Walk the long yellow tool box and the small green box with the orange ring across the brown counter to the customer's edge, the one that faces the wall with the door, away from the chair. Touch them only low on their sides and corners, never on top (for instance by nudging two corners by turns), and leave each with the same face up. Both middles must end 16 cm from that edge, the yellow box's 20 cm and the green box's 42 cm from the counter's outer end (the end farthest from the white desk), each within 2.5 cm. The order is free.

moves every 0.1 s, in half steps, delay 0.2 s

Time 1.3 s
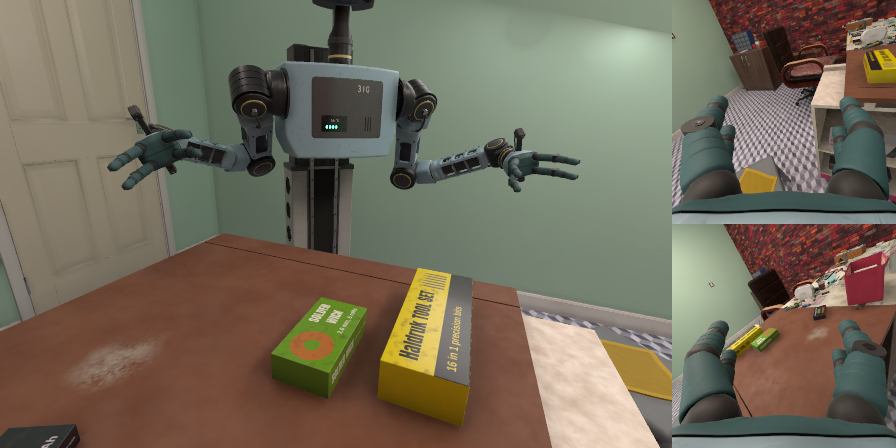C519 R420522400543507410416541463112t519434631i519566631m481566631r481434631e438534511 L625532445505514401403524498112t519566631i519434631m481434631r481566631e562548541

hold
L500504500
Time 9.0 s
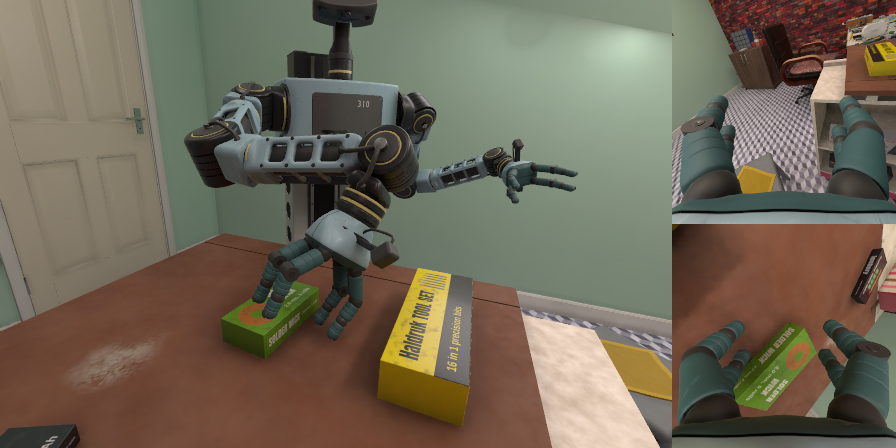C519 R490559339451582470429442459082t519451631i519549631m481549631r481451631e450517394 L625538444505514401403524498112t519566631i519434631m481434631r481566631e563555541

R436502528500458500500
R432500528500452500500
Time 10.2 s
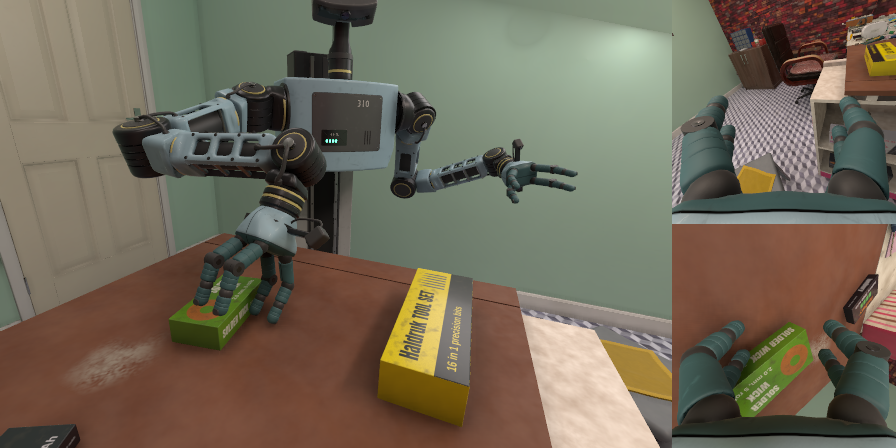C519 R469561345469582451453443433082t519451631i519549631m481549631r481451631e416516402 L625538444505514401403524498112t519566631i519434631m481434631r481566631e563555541

R499498504
R497496508500496500500
R492496513500488500500
R483496524500478502500
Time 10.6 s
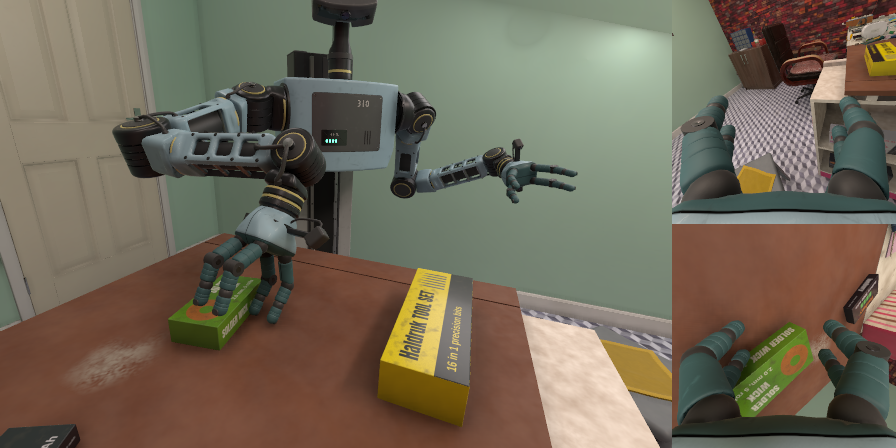C519 R469561345469582452453443433082t519451631i519549631m481549631r481451631e416516402 L625538444505514401403524498112t519566631i519434631m481434631r481566631e563555541

R473498537500466502500
R462498548498458502500
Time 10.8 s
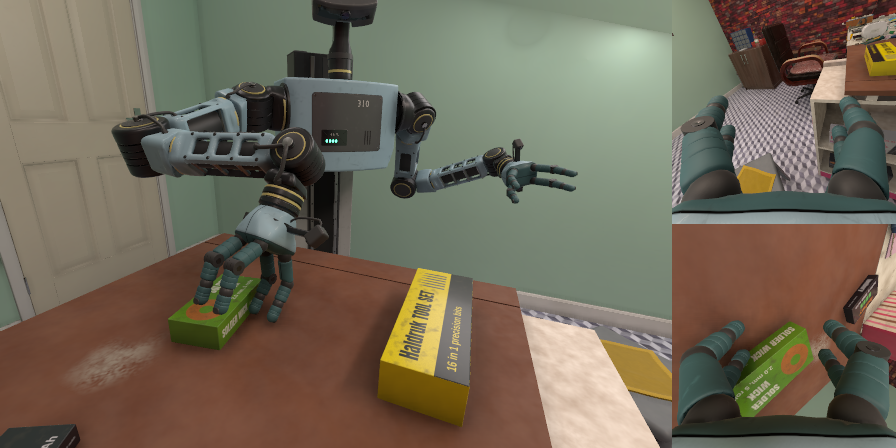C519 R469561346470582451455443432082t519451631i519549631m481549631r481451631e415516402 L625538444505514401403524498112t519566631i519434631m481434631r481566631e563555541

R451498552498454502500
R438498541496456503500
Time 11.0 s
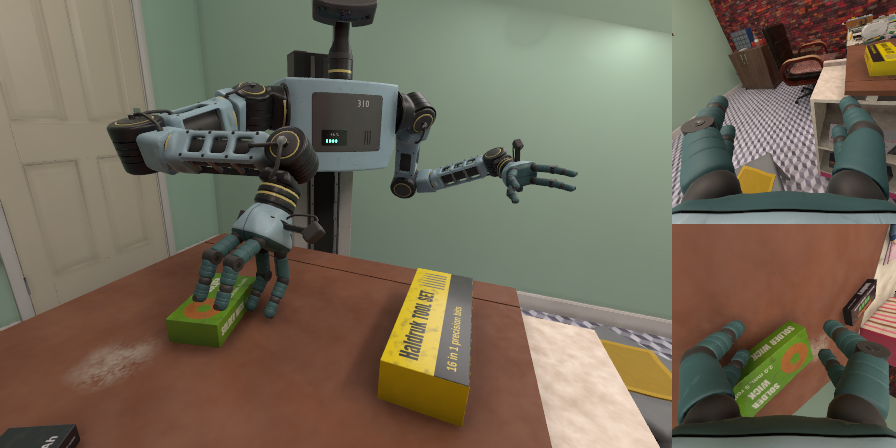C519 R468561348473582449460442429082t519451631i519549631m481549631r481451631e411515404 L625538444505514401403524498112t519566631i519434631m481434631r481566631e563555541

R431498523496460503500
R427498505496462503500
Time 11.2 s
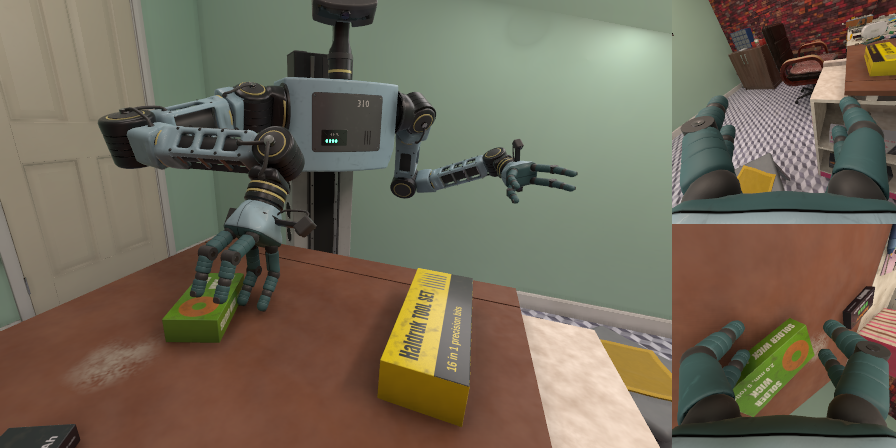C519 R465561352480581445470441425082t519451631i519549631m481549631r481451631e404512409 L625538444505514401403524498112t519566631i519434631m481434631r481566631e563555541

R430498493498462504500
R445498491498468502500
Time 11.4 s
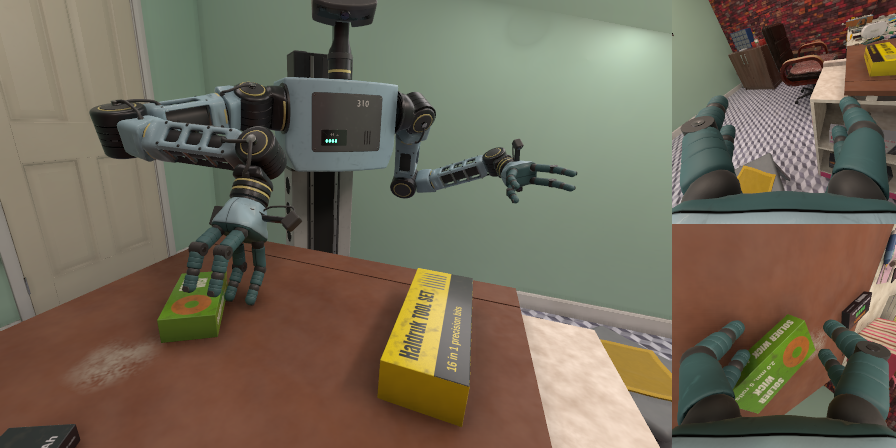C519 R460561354485580442479440423082t519451631i519549631m481549631r481451631e397508415 L624538444505514401403524498112t519566631i519434631m481434631r481566631e563555541

R459498491498476502500
hold
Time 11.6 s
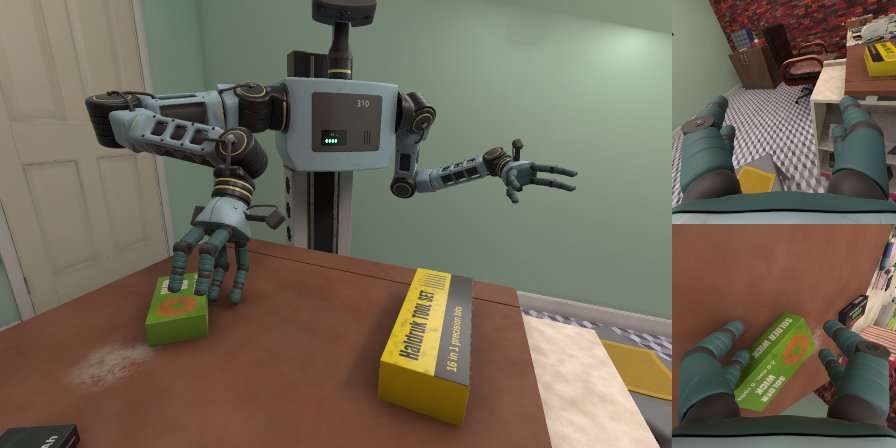C519 R454561354490579440487439422082t519451631i519549631m481549631r481451631e392504421 L625538444505514401403524498112t519566631i519434631m481434631r481566631e563555541

R488498497500492500500
R496498499500496500500
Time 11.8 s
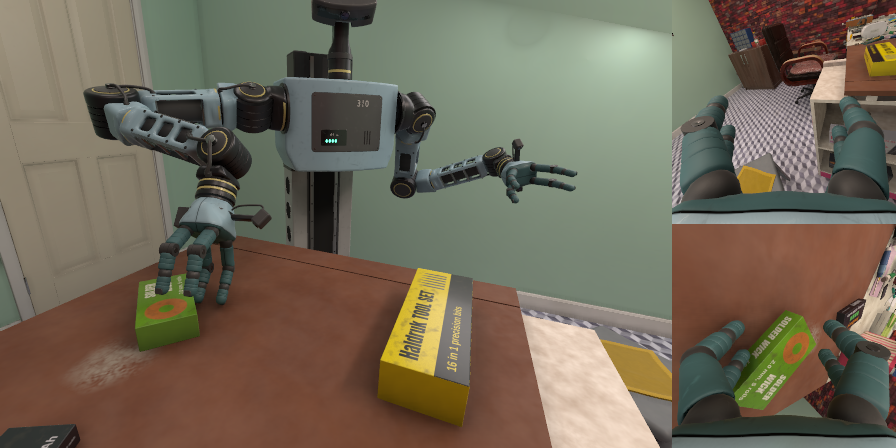C519 R451561353495579439494439421082t519451631i519549631m481549631r481451631e389501425 L624538444505514401403524498112t519566631i519434631m481434631r481566631e563555541

hold
hold
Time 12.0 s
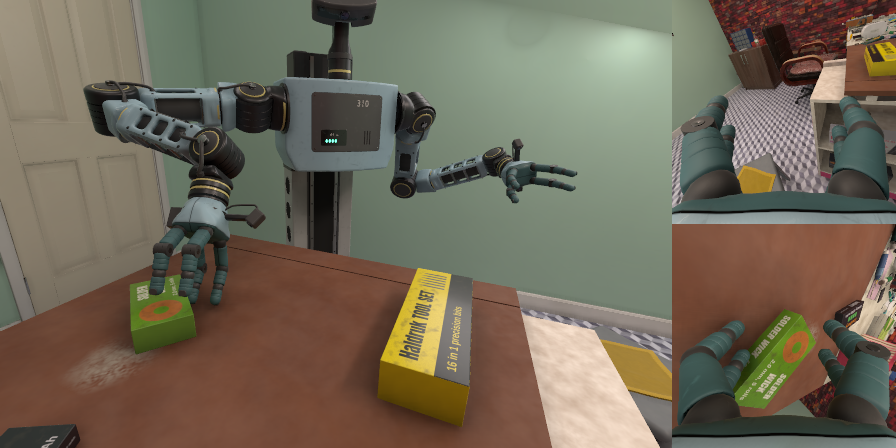C519 R449560353496579439496438421082t519451631i519549631m481549631r481451631e388500426 L624538444505514401403524498112t519566631i519434631m481434631r481566631e563555541

hold
R494500497500496500500
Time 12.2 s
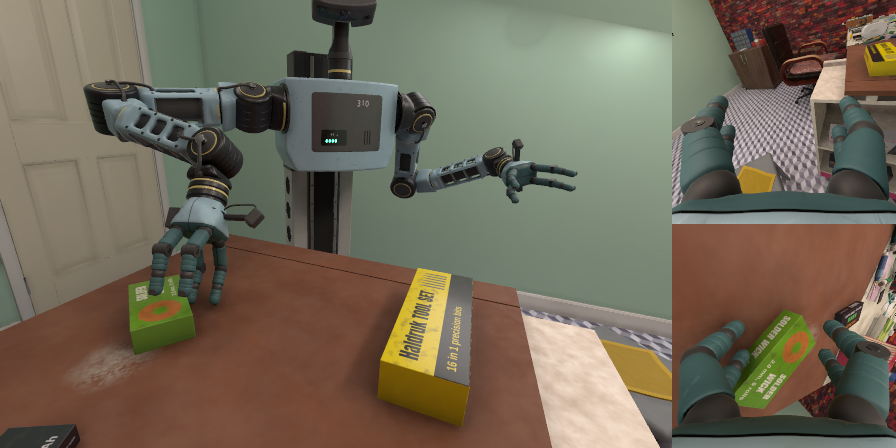C519 R449560352497579439496439421082t519451631i519549631m481549631r481451631e388500426 L624538444505514401403524498112t519566631i519434631m481434631r481566631e563555541

R487500490500492500500
R475500477500484500500
R462500465500476500500
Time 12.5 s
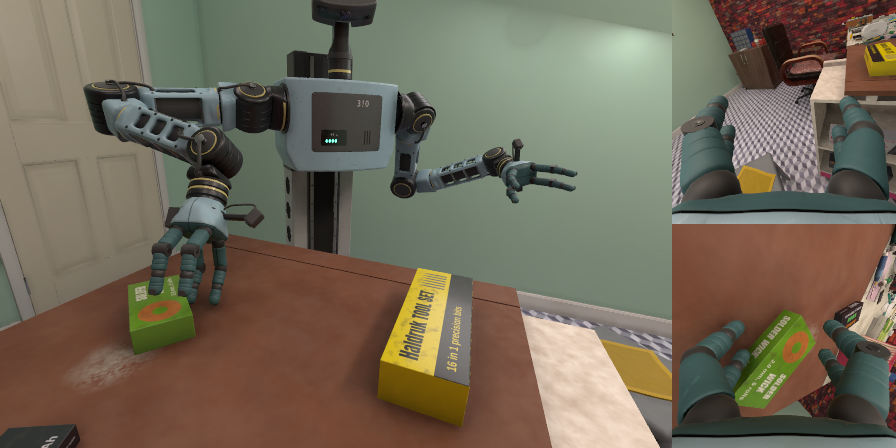C519 R449560352497579439497439421082t519451631i519549631m481549631r481451631e388500426 L624538444505514401403524498112t519566631i519434631m481434631r481566631e563555541

R453500454500472500500
R450498445500470500500
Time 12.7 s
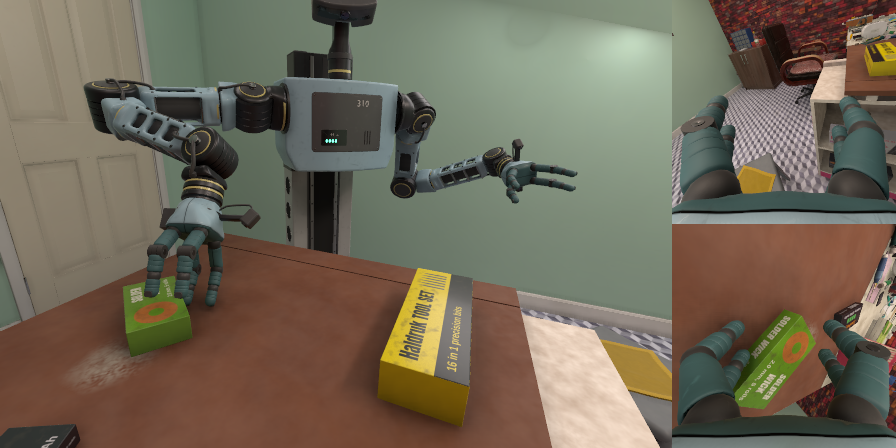C519 R448561352498579439498439421082t519451631i519549631m481549631r481451631e388499427 L625538444505514401403524498112t519566631i519434631m481434631r481566631e563555541

R453496442500470500500
R457496442498472500500
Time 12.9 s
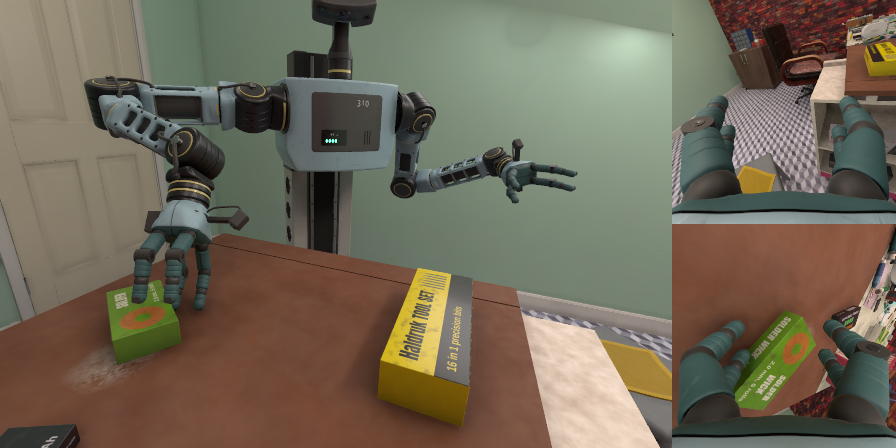C519 R445561348503579439505439421082t519451631i519549631m481549631r481451631e387497429 L624538444505514401403524498112t519566631i519434631m481434631r481566631e563555541

R466496451498478500500
R476496465498484500500
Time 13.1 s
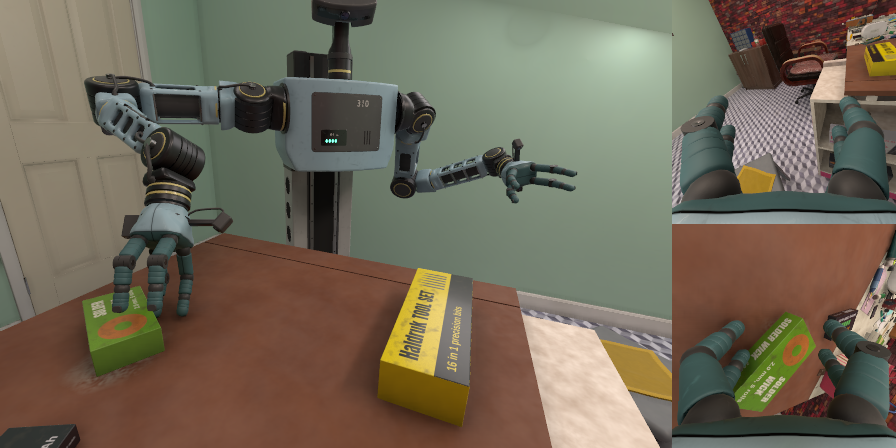C519 R442561345507580440510439421082t519451631i519549631m481549631r481451631e386497430 L624538444505514401403524498112t519566631i519434631m481434631r481566631e563555541

R486496480
R493498491
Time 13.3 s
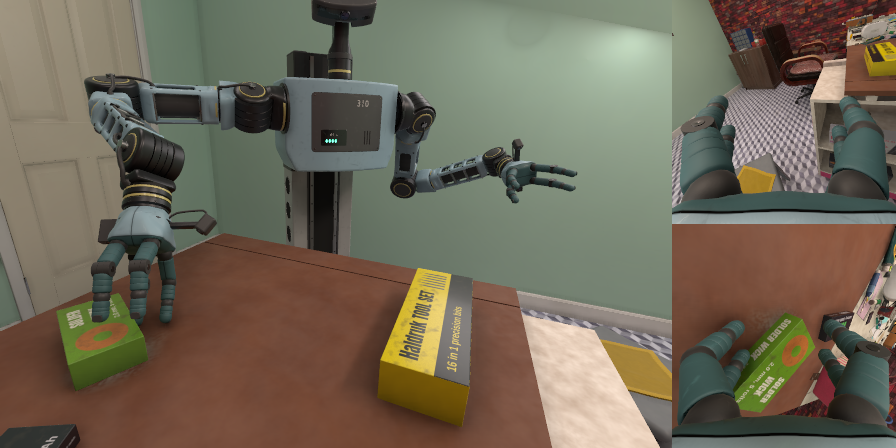C519 R439561340512580440516439422082t519451631i519549631m481549631r481451631e386497430 L624538444505514401403524498112t519566631i519434631m481434631r481566631e563555541

hold
hold
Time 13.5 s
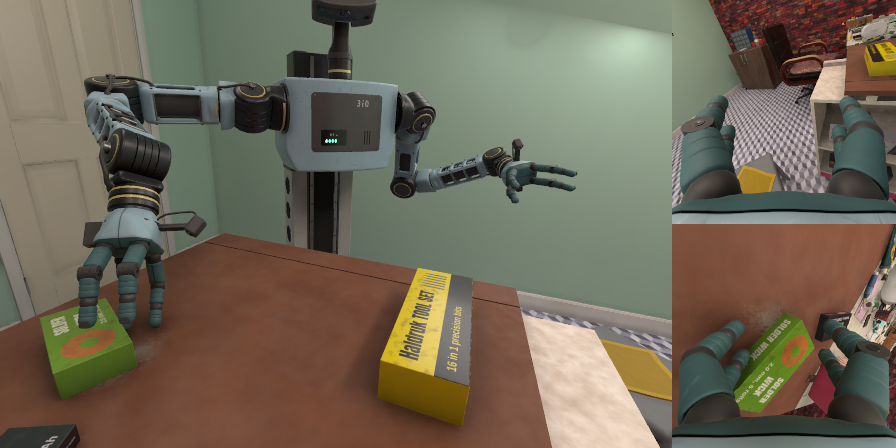C519 R437561337515579441519439423082t519451631i519549631m481549631r481451631e386497430 L624538444505514401403524498112t519566631i519434631m481434631r481566631e563555541

hold
hold
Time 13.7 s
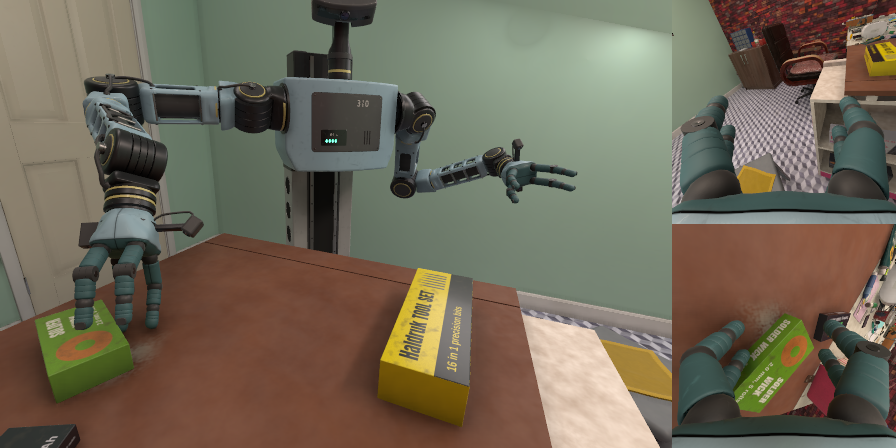C519 R436560336515579441520439423082t519451631i519549631m481549631r481451631e386497430 L624538444505514401403524498112t519566631i519434631m481434631r481566631e563555541

hold
R502498502
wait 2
R505498507t500488500i500512500m500512500r500488500 L491500489502502502500t500488500i500512500m500512500r500488500
R511494511t500484500i500517500m500517500r500483500 L479500473503502504500
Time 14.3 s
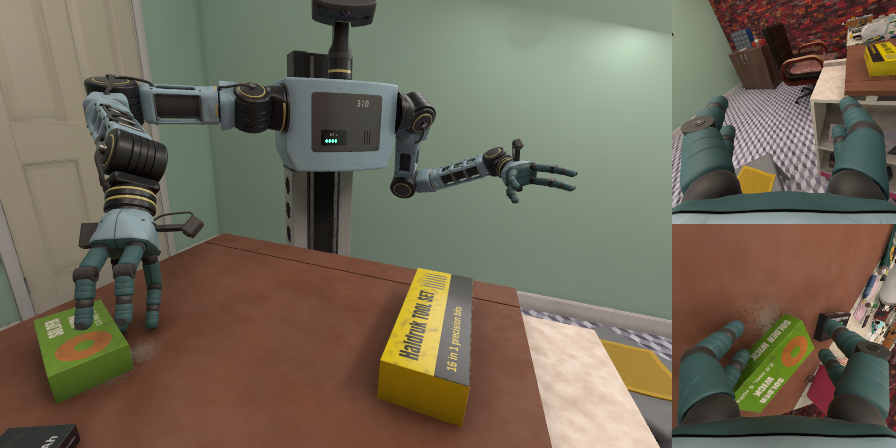C519 R436561336515579441520439423082t519451631i519549631m481549631r481451631e386497430 L624538444505514401403524498112t519566631i519434631m481434631r481566631e563555541

R518482520t500487500 L461498445507506509500t500489500i500511500m500511500r500489500
R525468529t500489499r500489499 L442498420510508513500t500496500i500503500m500503500r500497500
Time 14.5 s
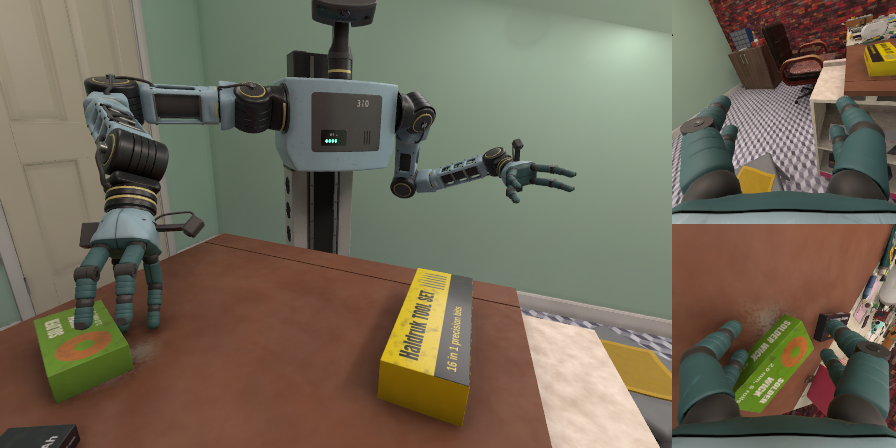C519 R436561336515579441520439423087t519448631i519551631m481551631r481448631e386497430 L624538444505514401403524499110t519563632i519436631m481436631r481564631e563555541

R524440531t500491498r500491498 L426498398514512518500t500493500i500511501m500511501r500489501
R520412535t500497499r500497499 L418498387517514522500t500496500i500504500m500504500r500496500
